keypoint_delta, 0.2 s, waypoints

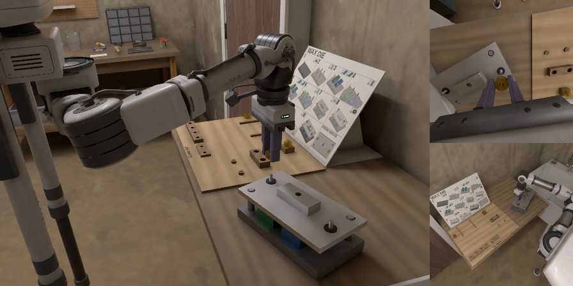R 107 363 696, 0 100 0, -32 0 95, 27. Base. Camera 519, -2 43 90, 100 5 0

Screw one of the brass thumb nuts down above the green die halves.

R499513500494500525507501474 B500500500
